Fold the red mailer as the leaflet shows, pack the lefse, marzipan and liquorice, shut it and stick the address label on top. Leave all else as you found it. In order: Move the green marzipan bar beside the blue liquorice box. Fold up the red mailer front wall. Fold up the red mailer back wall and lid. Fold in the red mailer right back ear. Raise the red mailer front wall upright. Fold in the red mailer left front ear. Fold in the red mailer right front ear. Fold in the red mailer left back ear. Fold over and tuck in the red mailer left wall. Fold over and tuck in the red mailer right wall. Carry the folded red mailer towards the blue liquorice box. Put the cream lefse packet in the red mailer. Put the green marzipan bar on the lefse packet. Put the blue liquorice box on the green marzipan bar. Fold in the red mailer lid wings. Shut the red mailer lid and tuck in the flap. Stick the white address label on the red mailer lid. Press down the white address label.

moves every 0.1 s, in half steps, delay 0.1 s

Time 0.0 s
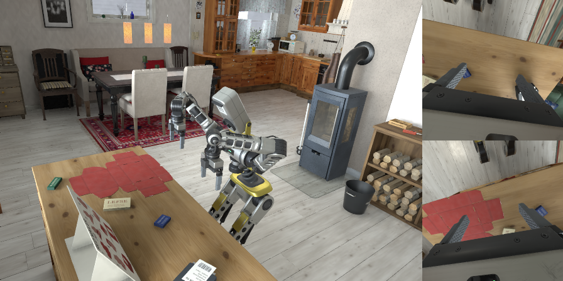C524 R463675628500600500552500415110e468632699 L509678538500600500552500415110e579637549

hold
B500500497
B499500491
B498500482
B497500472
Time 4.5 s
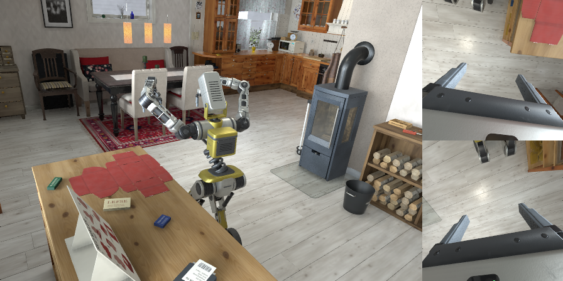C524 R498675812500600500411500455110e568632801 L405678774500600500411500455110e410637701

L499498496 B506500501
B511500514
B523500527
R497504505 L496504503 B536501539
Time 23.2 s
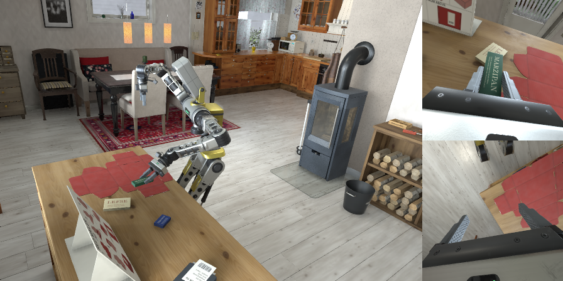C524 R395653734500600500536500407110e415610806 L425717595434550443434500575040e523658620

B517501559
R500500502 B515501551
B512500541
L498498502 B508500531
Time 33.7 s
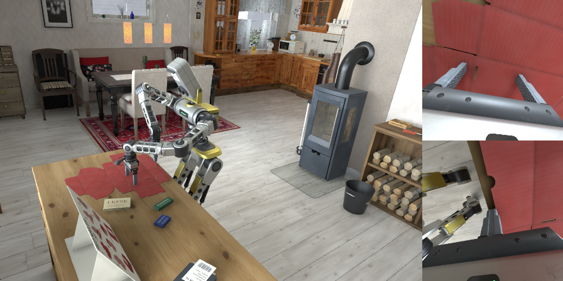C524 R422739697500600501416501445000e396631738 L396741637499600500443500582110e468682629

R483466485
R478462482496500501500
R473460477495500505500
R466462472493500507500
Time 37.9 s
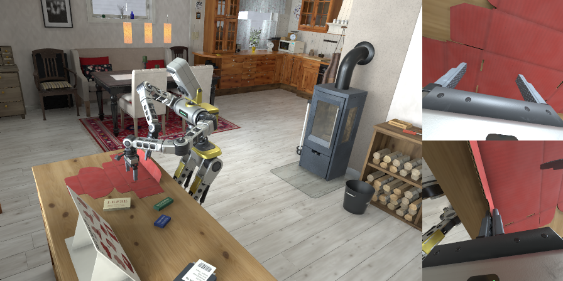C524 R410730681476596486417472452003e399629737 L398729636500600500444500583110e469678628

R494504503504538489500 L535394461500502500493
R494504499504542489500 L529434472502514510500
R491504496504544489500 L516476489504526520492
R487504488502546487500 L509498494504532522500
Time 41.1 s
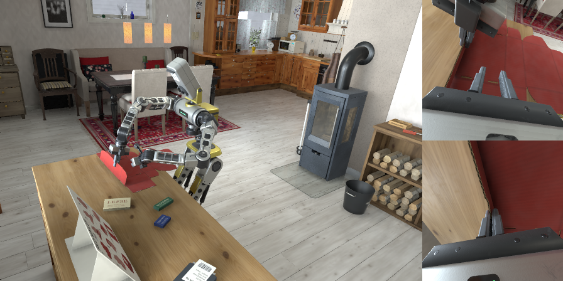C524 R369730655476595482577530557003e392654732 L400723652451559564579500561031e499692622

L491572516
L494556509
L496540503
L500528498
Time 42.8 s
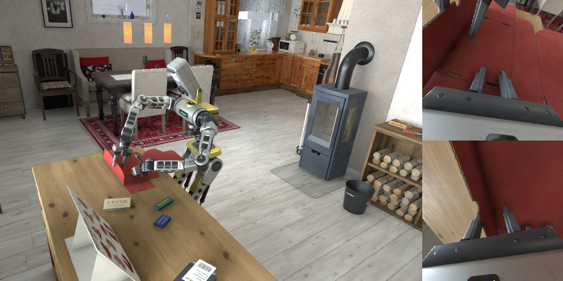C524 R372730656474595482580532552057e393651732 L399739656450558564579501561031e498700626

R500500500500500500517
hold
hold
R498498498502500500510
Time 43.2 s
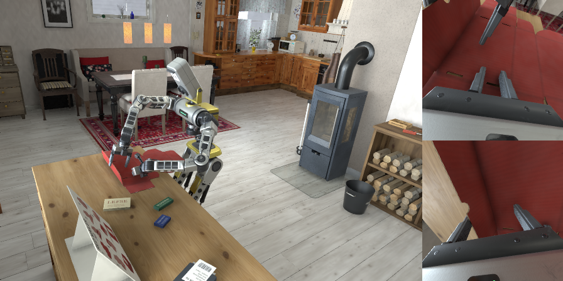C524 R372730656474595482580532552090e392651733 L399739656450557564579501561031e498700626

R495480495
R491458494502500498500
R491436494508500488500
R495430497516494478500
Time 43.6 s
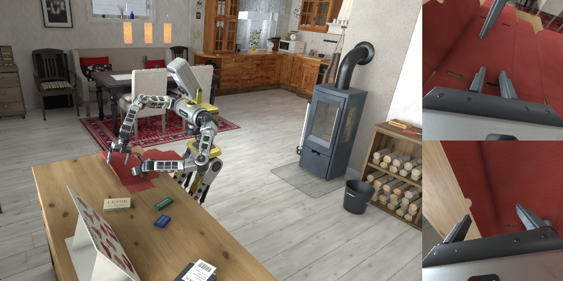C524 R371724656476596484580529552100e393649733 L399739656450557565579501561031e498700626

R503450504520460480500
R508478511520422486500
R507492515518404490500
R505494513517400491500
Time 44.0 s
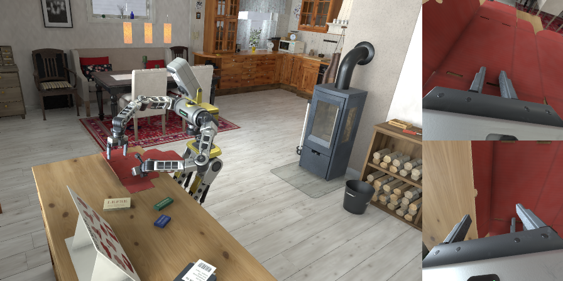C524 R371715657492599492557511582100e394651730 L399739656450557565579501561031e498700626

R503496514513400493500
R501498516509398496500
R496498521506398499500
R494500524502398502500
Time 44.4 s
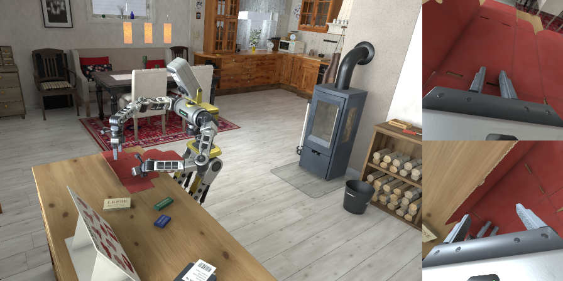C524 R372713661500600499486501599100e395654729 L399739656450557565579501561031e498700626

R491500526497400505500
R487502529491400506500
R482504534482402510500
R481504536474406511500
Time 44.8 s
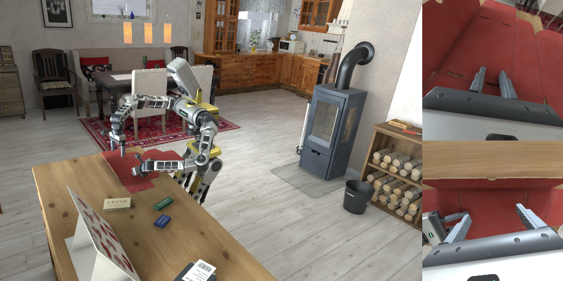C524 R370713667498600494422502562100e387651738 L399739656450557565579501561031e498700626

R477504541463412511500
R478506543455418509500e448520628
R476508545445428503500
R476510543438438496500
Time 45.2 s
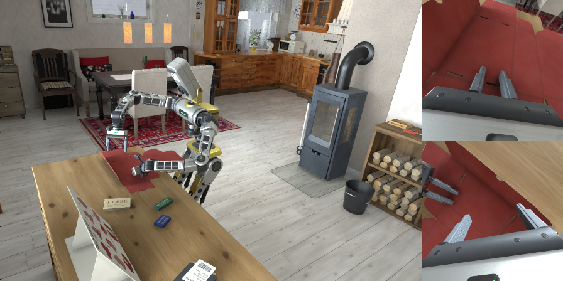C524 R366714676503593464400504502100e375652763 L399739656450557565579501561031e498700626

R474512542435448490500
R473514540434458484500
R474536532440468485500
R475560519449474488500
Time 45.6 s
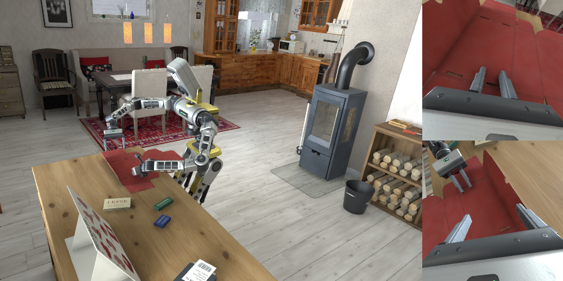C524 R360717685529565430406503465100e372671788 L399739656450557565579501561031e498700626

R471558496470484492500
R460542473489494498500
R459536467
R464542472
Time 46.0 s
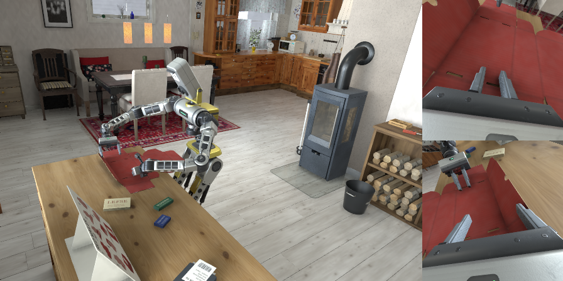C524 R353727684538550422410500456099e375687784 L399739656450557565579501561031e498700626

R472544481
R479542486 L506512499497500496496
R488540492 L522474498502498500500
R495536497 L542432496507494507491
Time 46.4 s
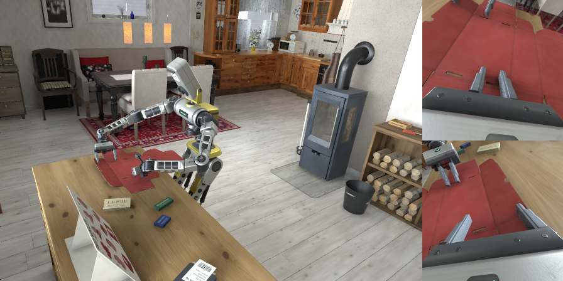C524 R348736680538550422410500456099e377690772 L400739656450558564579500561027e498700626

R500530500 L576428501515492515500
R500526500 L610466509522492520494
R502528502 L618492510525492522500
R501528504 L614496510525492522495e623452515
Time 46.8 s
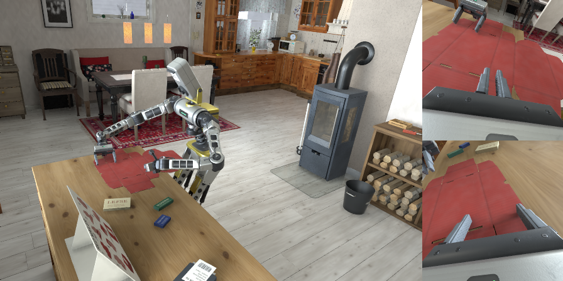C524 R347739679539548421410500456100e378692767 L419728657440543567575501566014e519696624

L612496511525494522500e604430512
L610496509523494522500e582418511
L612498511523492522491e556412507
L619500513525492522500
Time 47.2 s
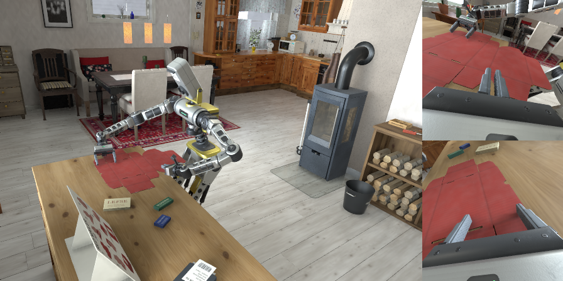C524 R347739679539547421410500456100e379692767 L443726659431521569571502571000e542682627

L614510519523492522500
L594540533518494517500
L570574545510496510500
L538600550
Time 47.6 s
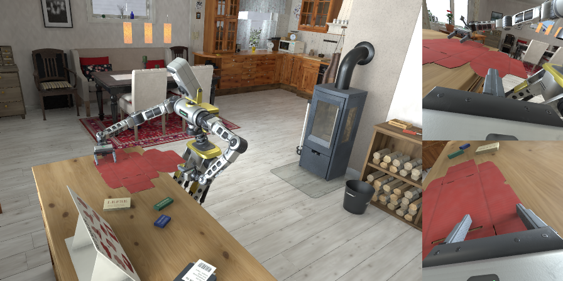C524 R347739679539547421410500456100e379692767 L466732665425502566566500575000e547670627

L503596556
L464554574
L440514589
L433496595
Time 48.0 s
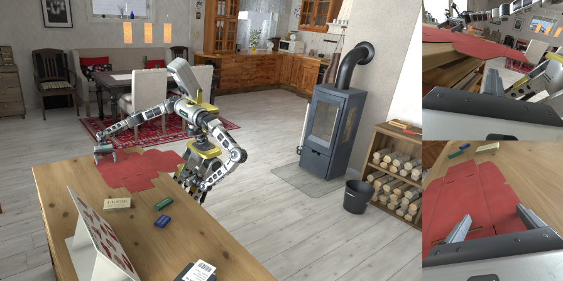C524 R347739679539547421410500456100e379692767 L464747680425500566566501575000e549690634

L444494578
L469496541
hold
hold
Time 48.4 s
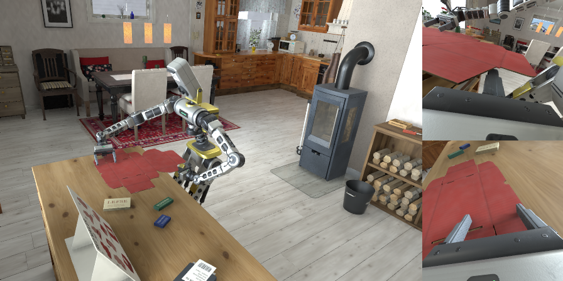C524 R347739679539547421410500456100e379692767 L455747693425500566566501575000e547700638

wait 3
L498502498
hold
hold
R498536500 L495480495
R496542499 L494458489500502498500
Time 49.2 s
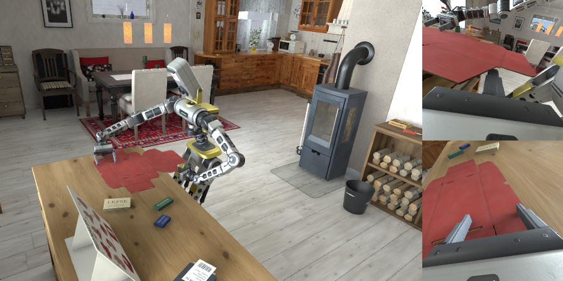C524 R347739679539547421410500456100e379692767 L455747693425501566566501575000e547699638

R498544500 L494448489497502496500
L493444493497500494500
L482444489497500494500
L468446480497500494500
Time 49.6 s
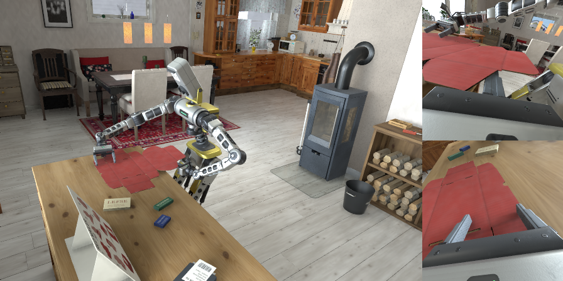C524 R347739678539546420410500456100e380692763 L454736691426503567567501574000e548691634

L444460462495500493500
L427478449495500493500
L417488443495500493500e457514480
L417494441492498491500
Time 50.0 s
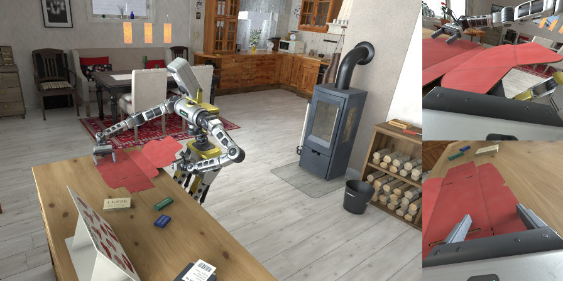C524 R347739678539546420410500456100e380692763 L444727684426509567567500574000e544687630

L420498444492500489500
L428500447492502489500
L434500452490504490500
L438502455489506488500
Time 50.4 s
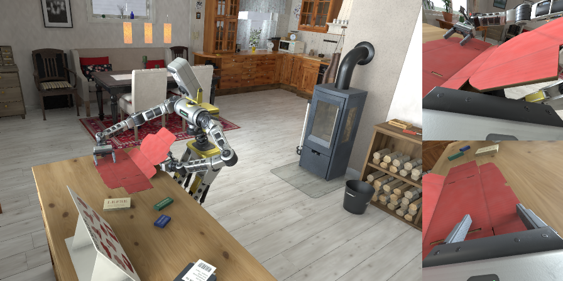C524 R347739678539546420410500456100e380692763 L429726673428518567568501574000e534689625

L445500458492506489500
L448498461497506493500
L448498463497504496500
L449502467497502496500
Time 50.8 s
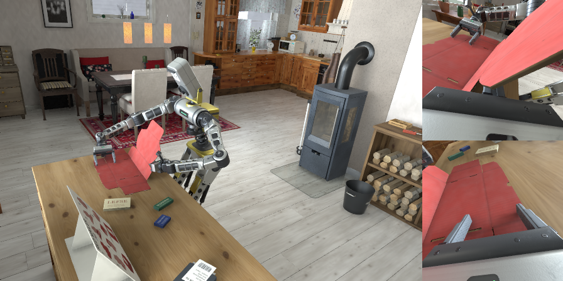C524 R347739678539546420410500456100e380692763 L417725664432526569571500570000e523690622

L453508468497500494500
L455516468497498494500
L457520470497498494500
L464526474497498494500
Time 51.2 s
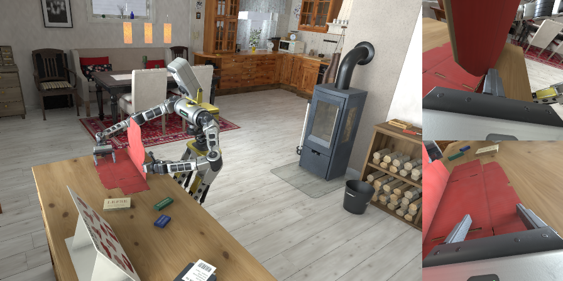C524 R347739678539546420410500456100e380692763 L408725658434529569572501569000e514692622

L474526481497498496500
L485522487
L492518491
L501512496
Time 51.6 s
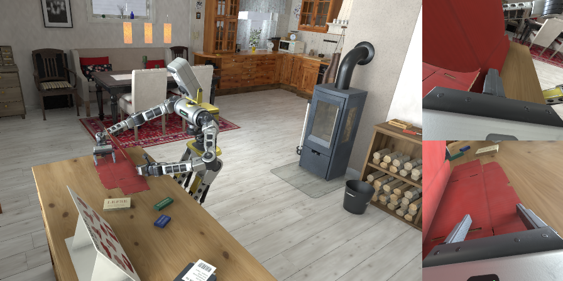C524 R347739678539546420410500456100e380692763 L402727654434531569572500569000e508694622

L525498511502500500500
L549486529502500502500e552480494
L561492539505500503500e563480498
L567506538507500505500
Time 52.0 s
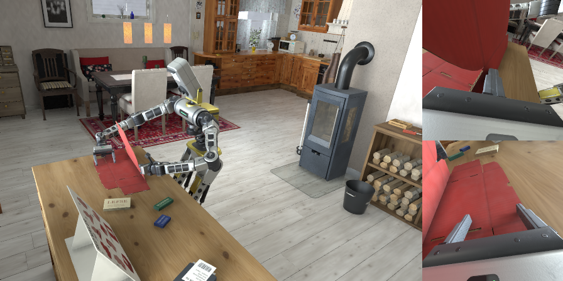C524 R347739678539546420410500456100e380692763 L407726657434530569572501569000e513692622

L571522517507496507500
L576532493507494507500
L574526471507506507500
L569514456509522506500
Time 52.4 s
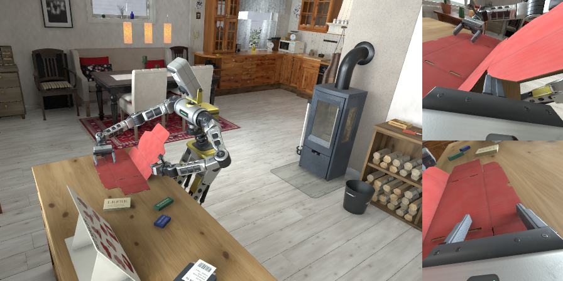C524 R347739678539546420410500456100e380692762 L423729661430523568570501572000e528690624

L565506449509528506500
L564504451509528506500
L539504470507518503500
L512504489
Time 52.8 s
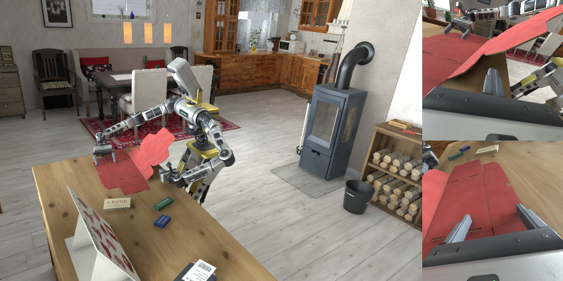C524 R347739678539546420410500456100e380692763 L439731651442515580581501559000e532689624

hold
hold
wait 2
L494504499
L491506498
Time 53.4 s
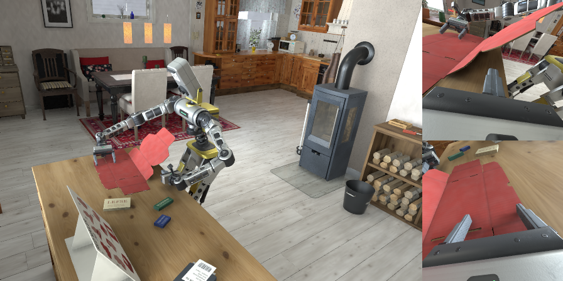C524 R347739678539546420410500456100e380692763 L441731650444514582583500556000e531689624

hold
L496502499
hold
hold
L469504500500510500500
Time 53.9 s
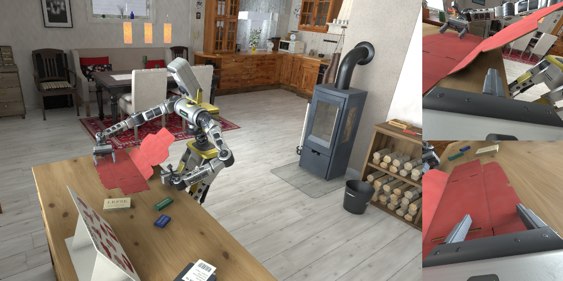C524 R347739678539546420410500456100e380692763 L440731650444514582583500556000e531690624

L445504501500518500517
L438502494
L446502484500504498540
L451498487500500498540e456508496
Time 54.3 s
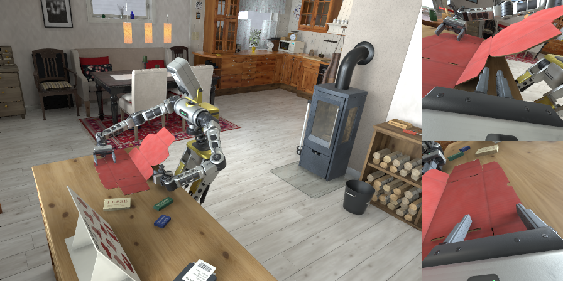C524 R347739678539546420410500456100e380692763 L430731649451514586587500549031e521696624

L451494497500498500540
L453494511500500500528
L456494523500500500513
L462492536
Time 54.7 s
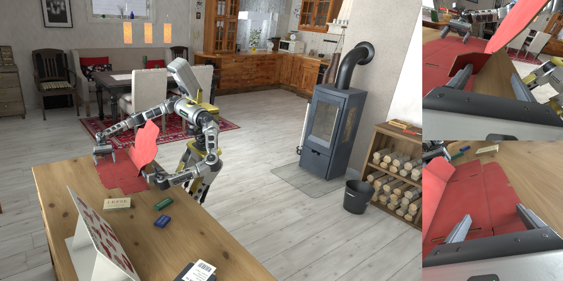C524 R347739678539546420410500456100e380692763 L421730650451514586587501549093e512698624

L465492541500500498469
L454496527
L443500511500500500460
L447502508502500500473
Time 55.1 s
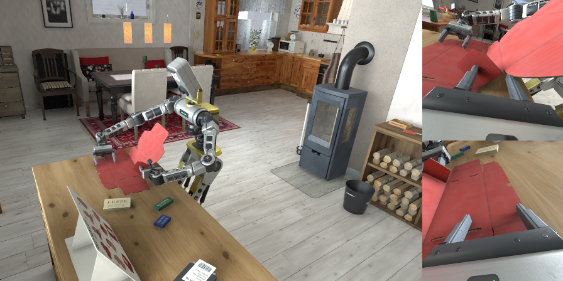C524 R347739678539546420410500456100e380692763 L412728657451515586587500549050e507699625

L456504515502500500468
L468502512
L477502509500500500493
L489502504500500500486
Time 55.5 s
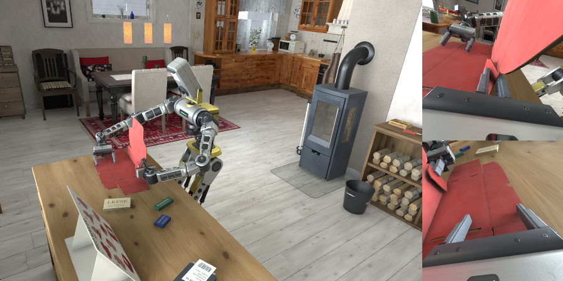C524 R347739678539546420410500456100e380692763 L405728659451514586587500549007e499701626

L494502503
L497502505500500500500
hold
hold
